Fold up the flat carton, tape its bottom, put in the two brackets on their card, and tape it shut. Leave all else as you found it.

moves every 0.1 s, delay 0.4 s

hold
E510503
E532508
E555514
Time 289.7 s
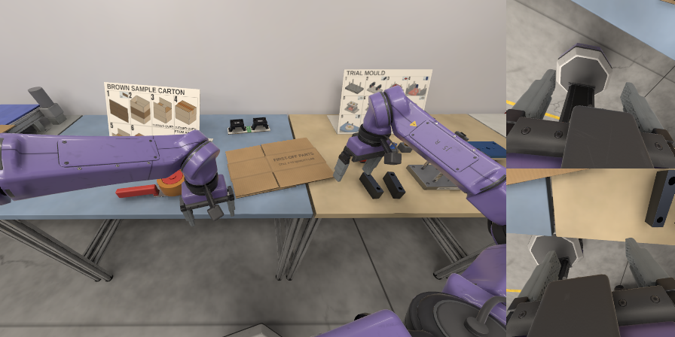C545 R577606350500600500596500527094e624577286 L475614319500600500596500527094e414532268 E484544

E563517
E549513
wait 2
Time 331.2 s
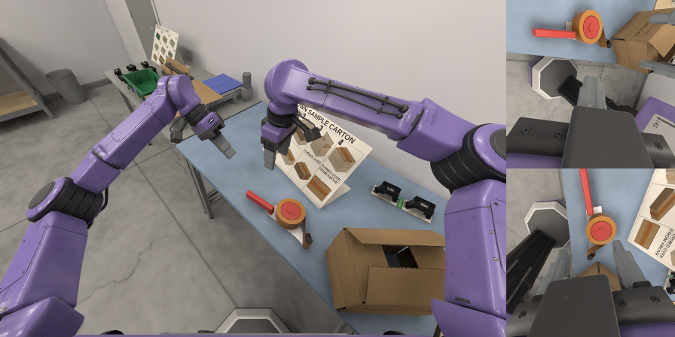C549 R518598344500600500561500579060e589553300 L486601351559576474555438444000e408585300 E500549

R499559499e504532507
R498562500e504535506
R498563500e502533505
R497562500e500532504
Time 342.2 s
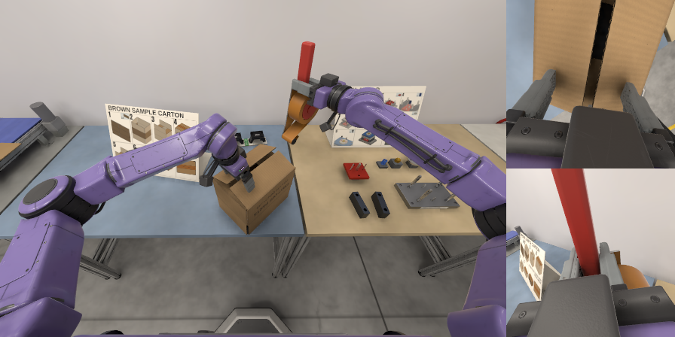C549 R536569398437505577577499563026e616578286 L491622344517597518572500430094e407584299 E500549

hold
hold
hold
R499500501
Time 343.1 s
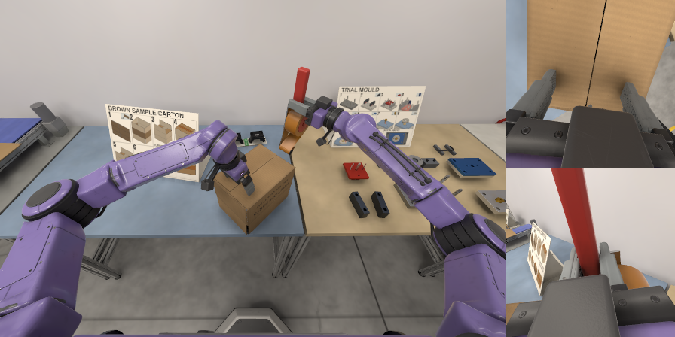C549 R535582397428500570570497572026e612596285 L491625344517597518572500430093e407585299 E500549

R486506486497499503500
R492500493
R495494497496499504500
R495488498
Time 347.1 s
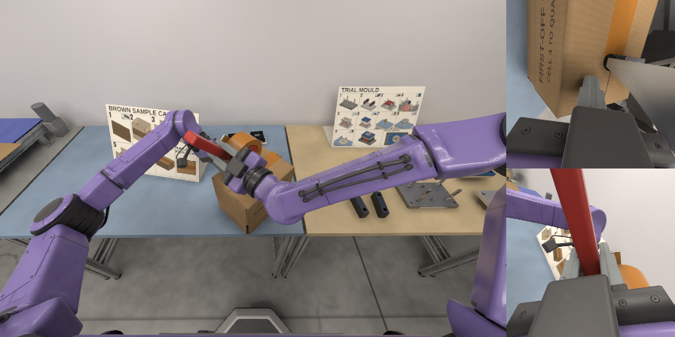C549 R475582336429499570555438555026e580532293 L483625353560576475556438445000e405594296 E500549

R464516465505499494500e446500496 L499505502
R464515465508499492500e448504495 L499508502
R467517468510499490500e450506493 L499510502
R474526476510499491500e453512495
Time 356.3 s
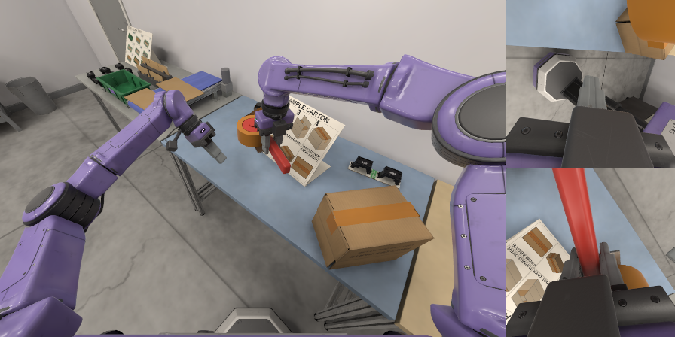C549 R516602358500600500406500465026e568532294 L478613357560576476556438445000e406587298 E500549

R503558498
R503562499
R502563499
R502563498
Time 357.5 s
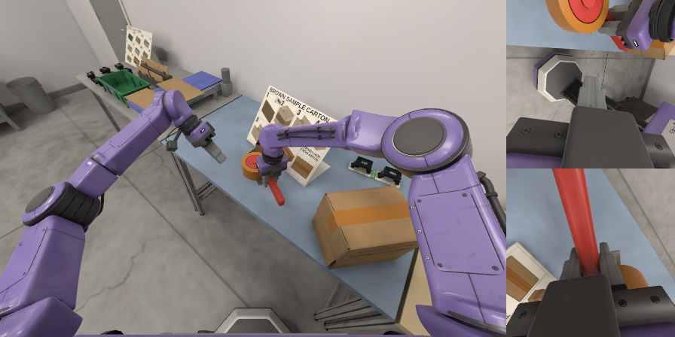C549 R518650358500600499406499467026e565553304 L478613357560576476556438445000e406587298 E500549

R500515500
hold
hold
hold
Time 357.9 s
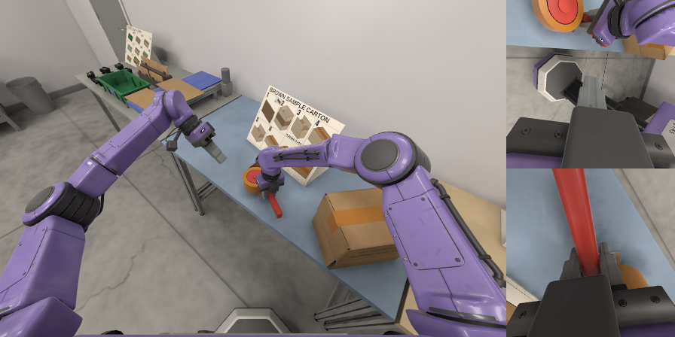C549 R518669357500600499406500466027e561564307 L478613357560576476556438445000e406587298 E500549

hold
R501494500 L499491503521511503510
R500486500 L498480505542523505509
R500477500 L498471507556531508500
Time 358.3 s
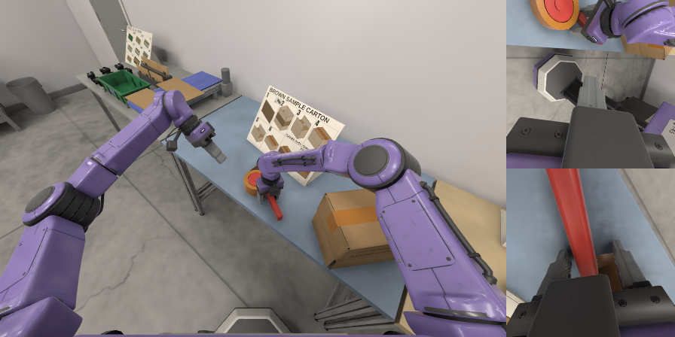C549 R518671357500600500406500466060e561565307 L478613358560576476556438445000e406587298 E500549

R500470499 L498468507559534511503
R500463499 L498467508558534513500
R500459500500501501500 L498465508556533515504
R499456500499504505500 L499465508554532517500
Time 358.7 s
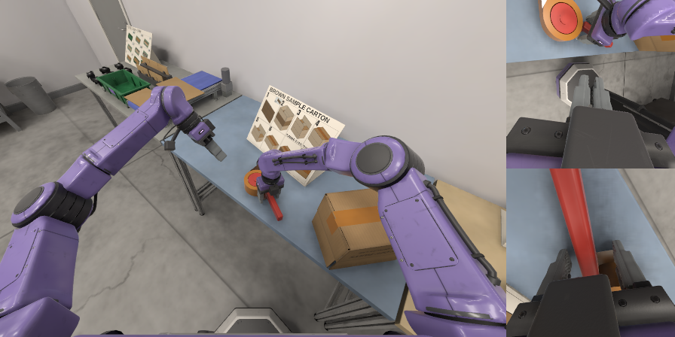C549 R518668357500600500406500466060e562562306 L477608359553585495544468416008e401584295 E500549

R498454500499508509500 L500464507553531519504e480494483
R497453500498510512500 L501463506551530521500e482496484
R497453500498511513497 L503462504549528522504
R497454500497511513500 L505463501548526523500
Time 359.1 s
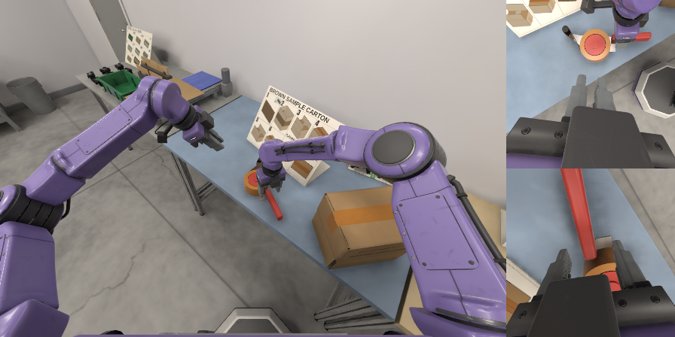C549 R518654357499600500405499468060e565553305 L476597362544583535506536407015e393579290 E500549

R497453500497512513500 L508464498547525524504
R496454500497511513500 L512466494546525526500
R496453500496511513500 L516469490545524527503
R497453500496511513500 L521475485543523527500
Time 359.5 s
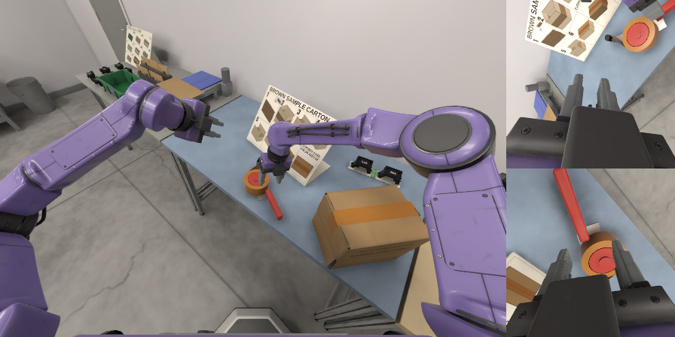C549 R517637358484599499403484480057e574545301 L477583364542563565463577448023e388577285 E500549

R498453500495511513500 L524480482542522527504
R498453499495511513497 L525485480541521527500
R499454498495510513500 L526489479540520527504e497505495
R503455496495510513500e525494487 L527492478540518526500e498507497
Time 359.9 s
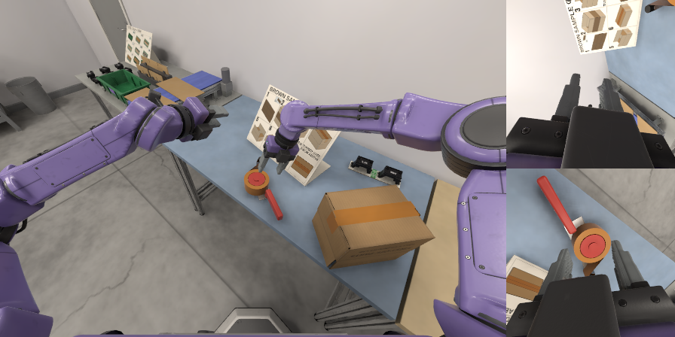C549 R516621358469595499405469494057e582540297 L482572361548537580431572507030e384575281 E500549

R509458493494510513496 L527495478539517526504e499509499
R517463490493510513500 L527497477540516525500e499508499
R523467487493510513500 L528497477540515525504e503507502
R528474484492509513500 L528499476540514524500
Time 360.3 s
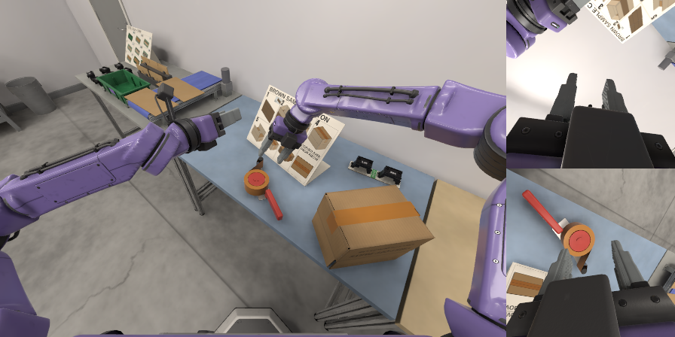C549 R515606357454589499411454508057e589537292 L491569354559515580421532552038e383577279 E500549

R532481481492509513500 L528501476540513523503
R535489479492508513500 L526506476540512522500
R537494478491508513500 L524511478540510522504
R538497478491508513497 L521516480541509522500
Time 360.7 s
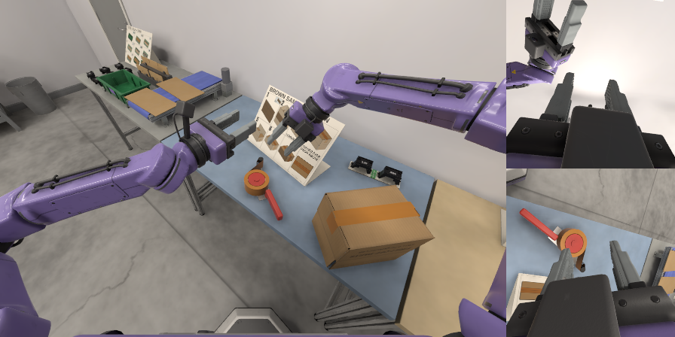C549 R522594353441580499421442523053e601537285 L500568346570499571431478568046e383579279 E500549

R539498478491508513500 L519521483541508522504
R539498478491507513500 L515526486540507523500
R538498478490507513500 L511529488540505523504
R538498478490506513500 L507531492541504523500
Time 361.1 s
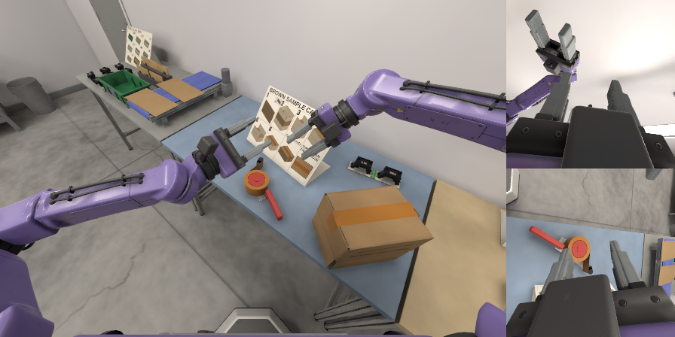C549 R535590346428570498434434536050e616543275 L509571338581488558451431553053e385584281 E500549

R538499478489506513500 L504532494542504523504
R539499478489505512497 L502533497543505524500
R539498478489505512500 L502534497544505524503
R539498479489505512500 L501535498545506524500
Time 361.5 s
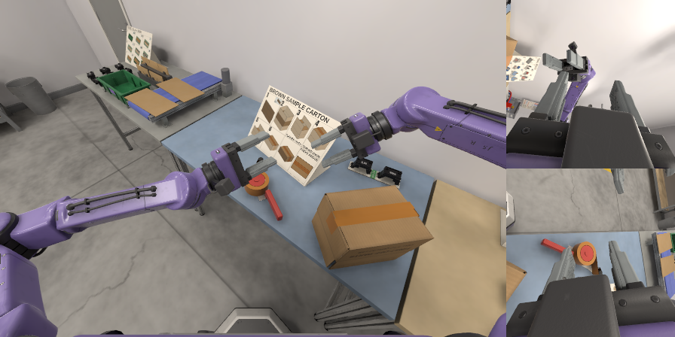C549 R548589338418557498449429549050e627552263 L513580334588486545478404514061e386590281 E500549

R539498478489505513500 L500536499545506524504
R540498478488504513500 L499536499545507523500
R540498478488503513500 L500536498545508523504
R540498478488502513500 L500535497545510523500e507511498
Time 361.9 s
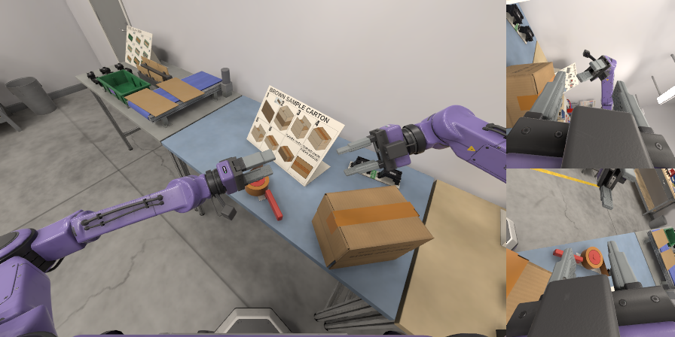C549 R561588331410544498464430561047e634563251 L514592333594492533505407463068e388604276 E500549

R540498478488502513497 L500535498546512523504e505504503
R540498478488502513500 L500536497546514523500e503496508
R538498480489502512500 L500534497543514521500e503495509
R527499486492501508500 L499524498530510515500
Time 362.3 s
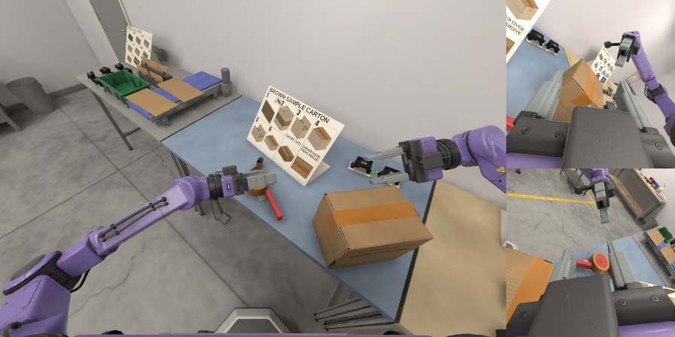C549 R575587323404529498478434572047e636576241 L514604332597504523521444420076e393616272 E500549

hold
R504500497 L499504500505502503500
hold
hold
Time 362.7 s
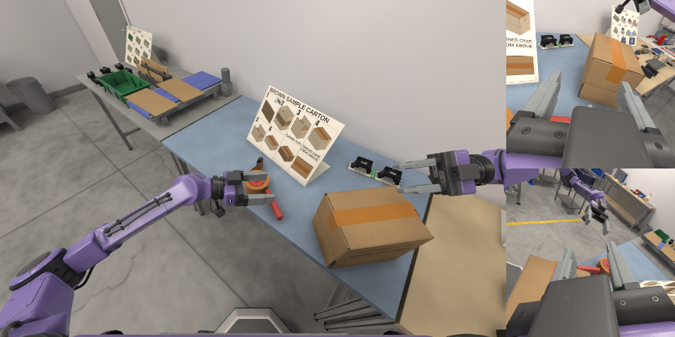C549 R588586317401515498490441580044e636585234 L514615331597519513514495401080e394615274 E500549

hold
hold
hold
hold
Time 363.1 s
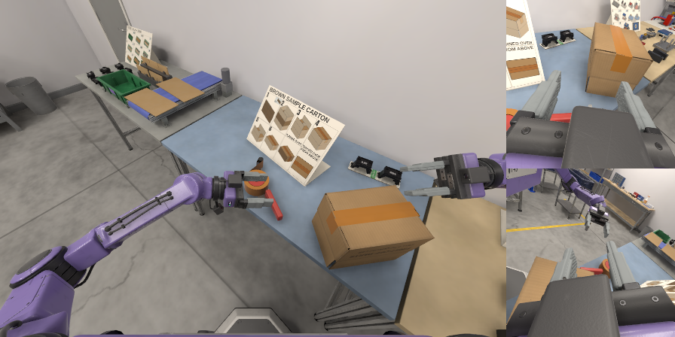C549 R589586316401514497490442581044e636586234 L514616331597521512513500401080e394615274 E500549

hold
hold
L499499500
L498499500
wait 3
L500500500
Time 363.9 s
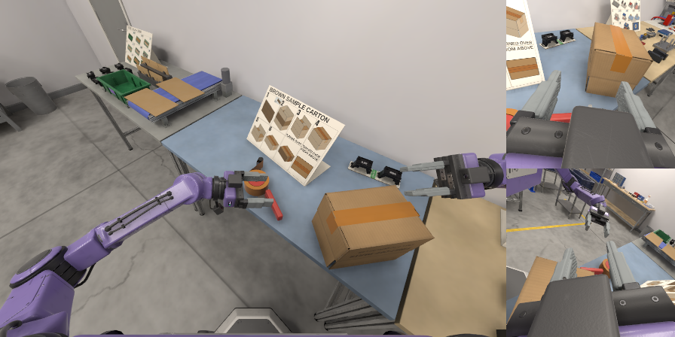C549 R589586316401514497490442581044e636586234 L514616331597521512513500401080e394614274 E500549

B500500504
B500500511
B500500520
R498500501 B500500529
L498500501 B500500538
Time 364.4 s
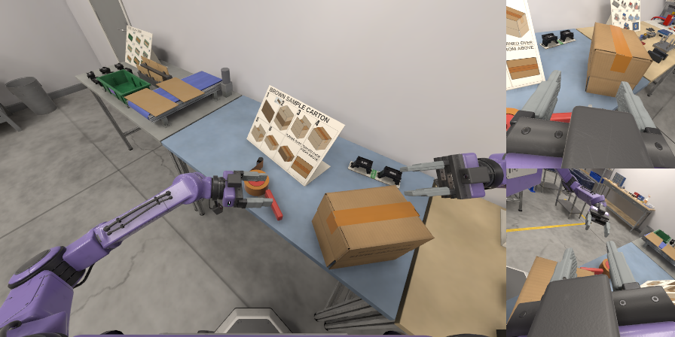C549 R589586316401514497490442581044e636586234 L514616331597521512513500401080e394614274 E500549

B500500546
B500500553
R499500500 L499500500 B500500559
B500500565
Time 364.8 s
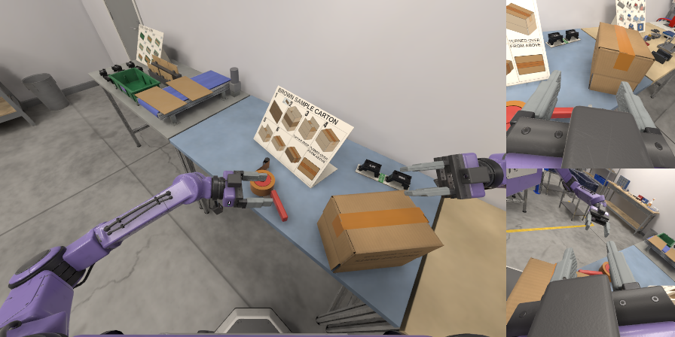C549 R589586316401514497490442581044e636585234 L514616331597521512513500401080e394614274 E500549

B500500570
B500500575
R499499500 L499500499 B500500578
B500500581
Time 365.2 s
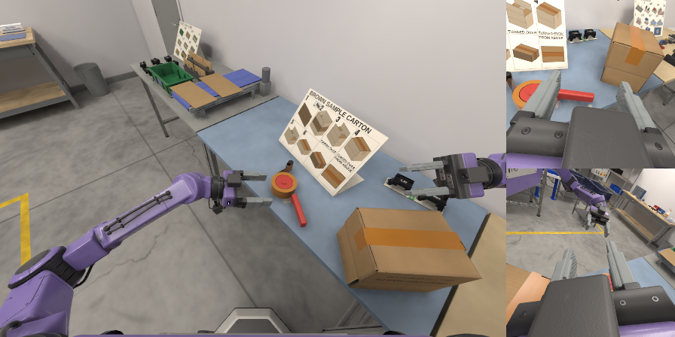C549 R589586316401514497490442581044e635585238 L513616332597521512513500401080e392614271 E500549

R499499500 B500500582
R499500500 B500500582
B500500581
B500500580
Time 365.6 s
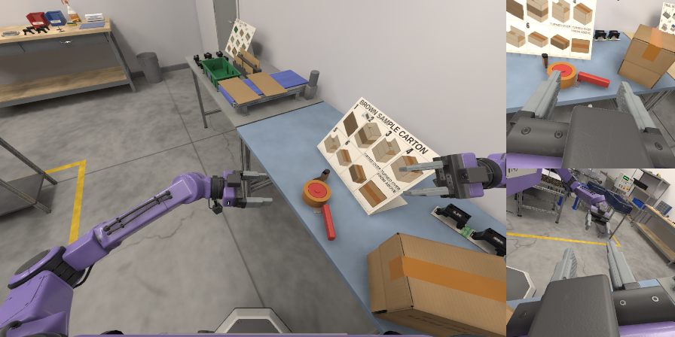C549 R589586316401514497489442581044e635585238 L513616331597521512513500401080e392614270 E500549

B500500577
B500500573
B500500568
B500500563
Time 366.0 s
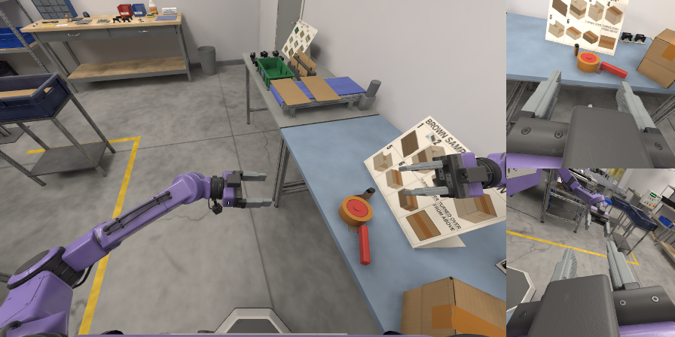C549 R588586316401514497489442581044e635585238 L513616331597521512513500401080e392614271 E500549

B500500557
R501500499 B500500550
B500500542
B500500534
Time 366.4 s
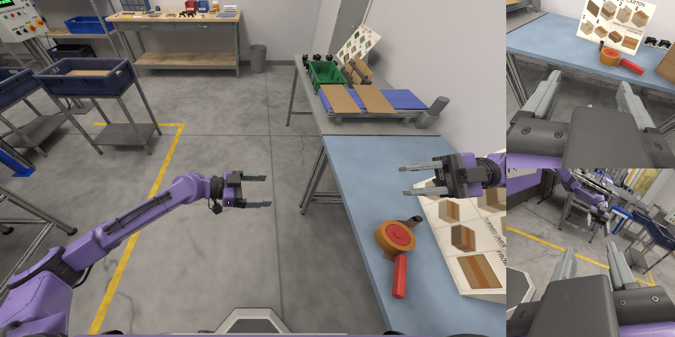C549 R588586316401514497489442581044e635585237 L513616331597521512513500401080e392614271 E500549

L501500500 B500500525
R501500499 B500500516
R502500499 L502500500 B500500507
B494500502
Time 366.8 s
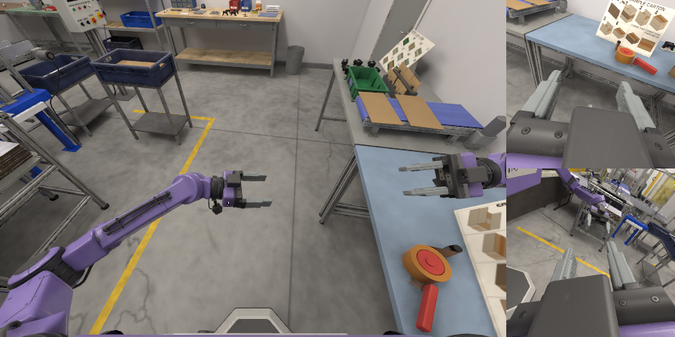C549 R589586316401514497489442581044e636585236 L513616331597521512513500401080e393614273 E500549

B482500500
B467500499
R499497493 B454500499
B445500499
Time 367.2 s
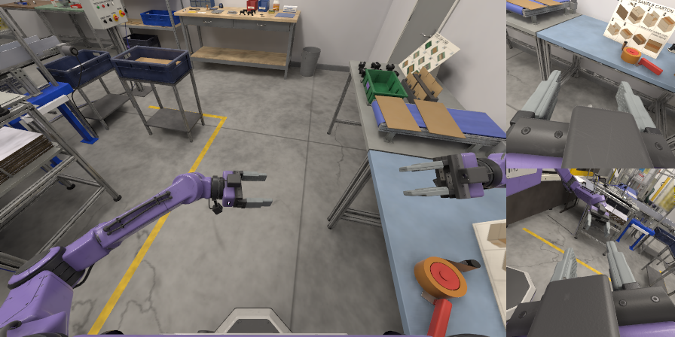C549 R589586316401514497489442581044e636585233 L514616331597521512513500401080e394614273 E500549

B442500499
B443500500
B449500500
B458500500
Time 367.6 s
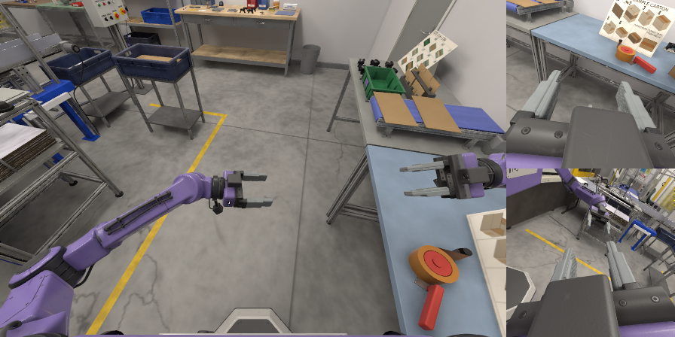C549 R589586316401514497489443581044e636585230 L514616331597521512512500401080e394614270 E500549

B471500500
B486500500
B497500496
B501500489
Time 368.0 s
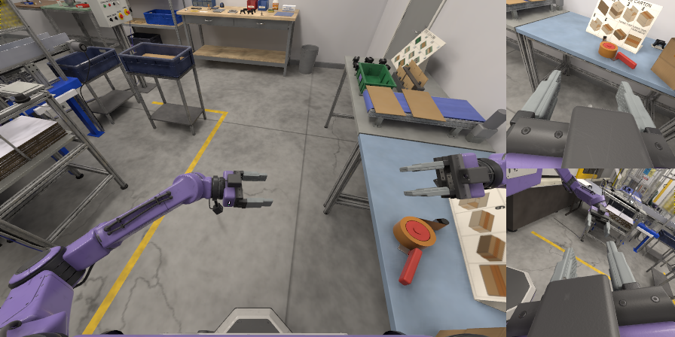C549 R589586316401514497490442581044e636586233 L514616332597521512513500401080e394614273 E500549

L500501503 B501500480
L501499498 B500500471
R502499495 B500500463
B500500455
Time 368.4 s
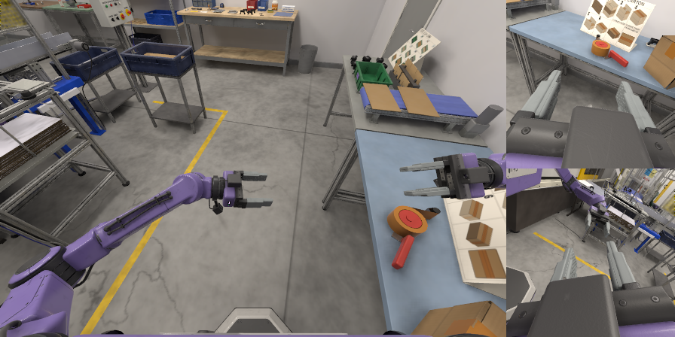C549 R589586316401514497490443581044e636586233 L514616331597521512513500401080e394614274 E500549

L501500501 B500500447
B500500440
B500500435
R501499498 B500500430
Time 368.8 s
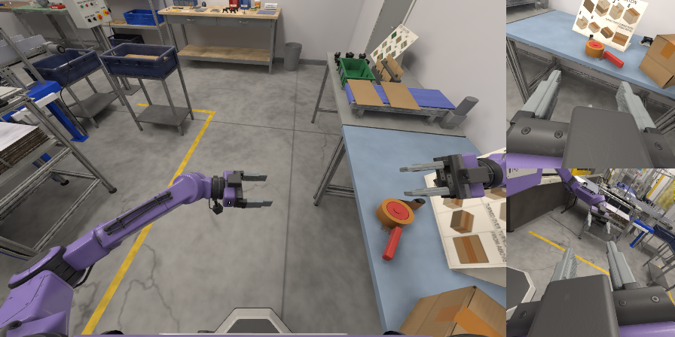C549 R589586316401514497489442581044e636586232 L514616332597521512513500401080e395614277 E500549

L501499498 B500500425
B500500422
B500500420
B500500418
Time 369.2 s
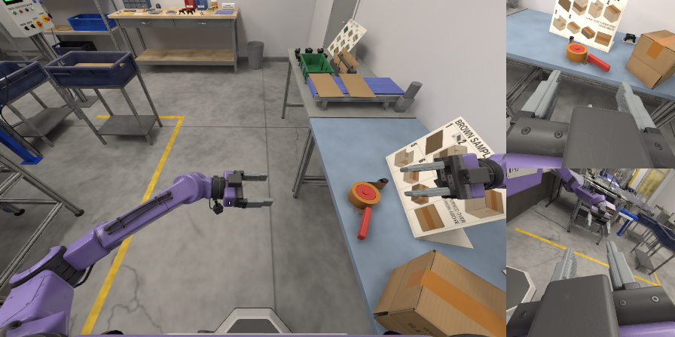C549 R589586316401514497489442581044e636586230 L514616331597521512513500401080e396614277 E500549

B500500417
B500500418
B500500420
B500500423
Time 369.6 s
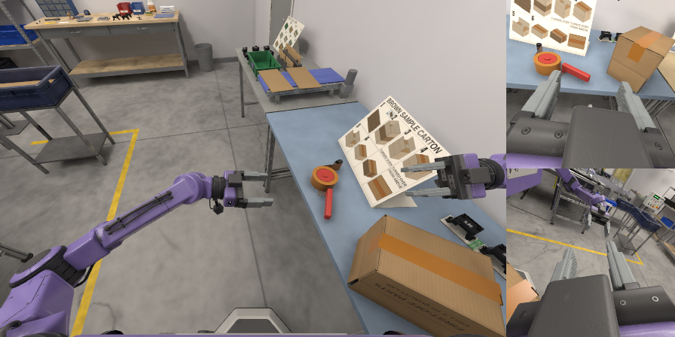C549 R589586316401514497490442581044e636586229 L514616331597521512513500401080e396614278 E500549

B500500427
B500500431
B500500436
B500500443
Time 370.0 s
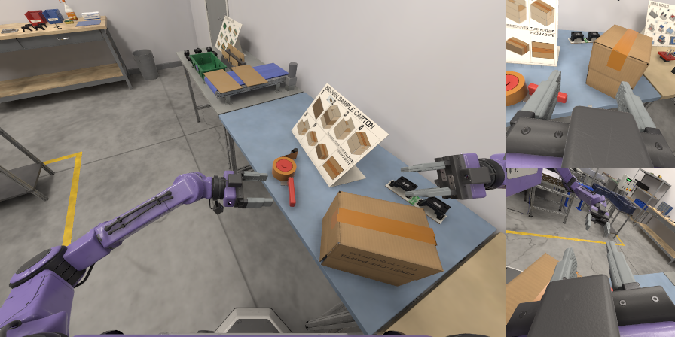C549 R589586316401514497490442581044e636586230 L514616331597521512513500401080e396614278 E500549

L499500500 B500500450
B500500457
B500500465
R499500501 B500500474
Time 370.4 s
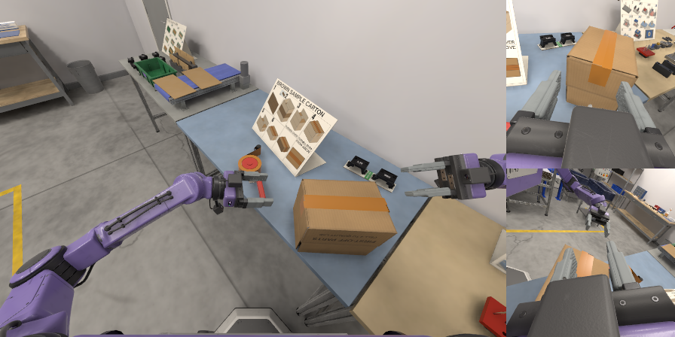C549 R589586316401514497490442581044e636586231 L514616331597521512513500401080e395614277 E500549

L499500500 B500500483
R498500501 L498500500 B500500492
hold
hold
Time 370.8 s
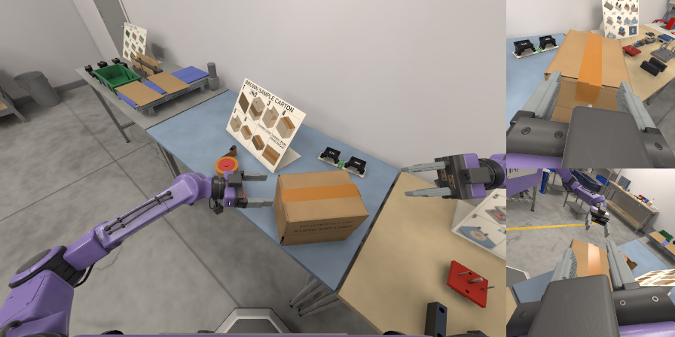C549 R589586316401514497490442581044e636586233 L514616331597521512513500401080e394614275 E500549

hold
hold
hold
R501517510 L499508500
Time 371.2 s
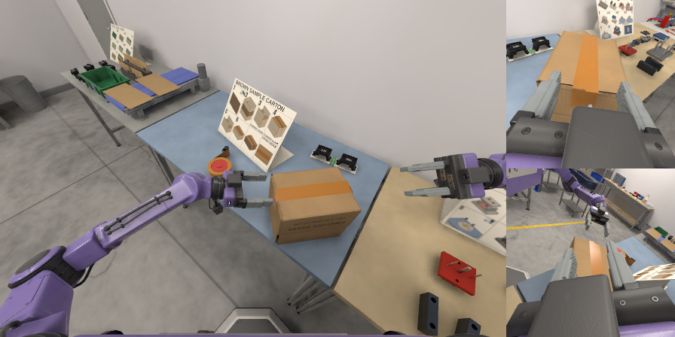C549 R589586316401514497490442581044e636586234 L514616331597521512513500401080e394614274 E500549

R501535520 L497516500
R501548527 L496523500
R501551529 L495524501
R502552529 L496524501500499500500
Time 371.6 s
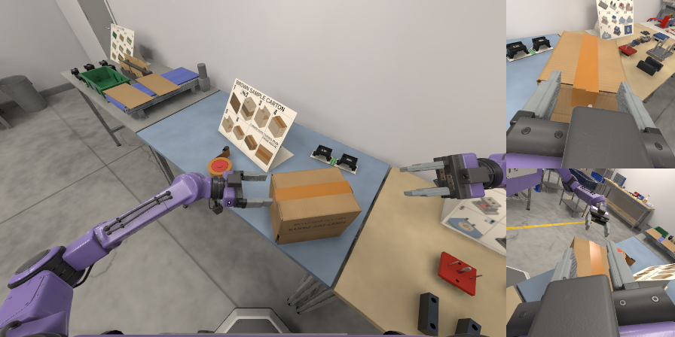C549 R589587316401514497490442581044e636585235 L514616331597521512513500401080e394614274 E500549

R502552529 L496524500
R501553530500500499500 L497525500e504512491
R500553530 L498524500e505512491
R499554530 L500524501e507512493
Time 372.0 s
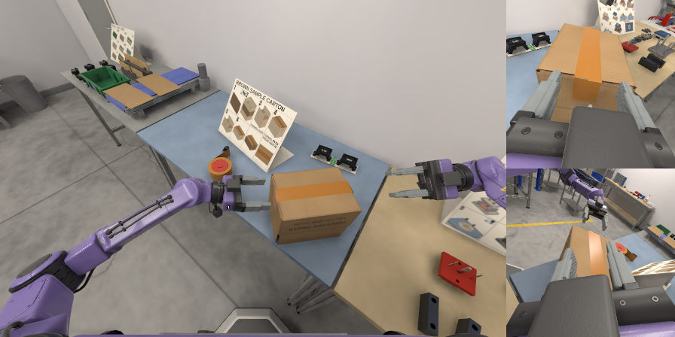C549 R589602324401514496489443581044e635571248 L512624331597521512513500401080e394617271 E500549

R498554527 L503524501e508511495
R494555521 L504524500e509511496
R491553515 L504522500e509510496
R492538508 L503515500
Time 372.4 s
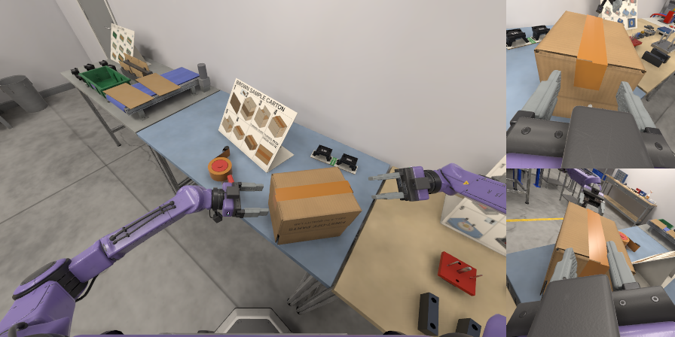C549 R590620335401514496488443581044e627568270 L511632331597521513514500401080e396621268 E500549

L502508500
hold
hold
R500500500500500500500
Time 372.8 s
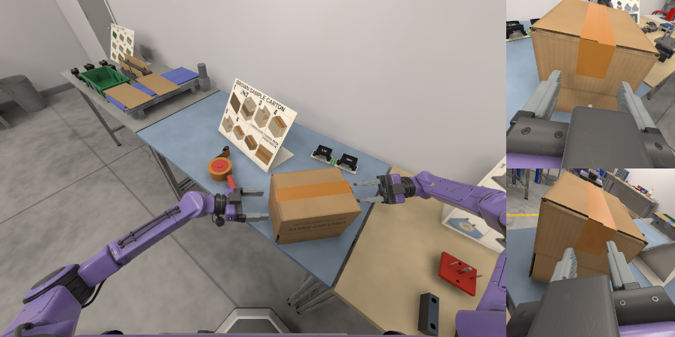C549 R588638341401514496488443581044e619580282 L513640332597521513513500401080e399625267 E500549

hold
hold
hold
R496502499 L503502500
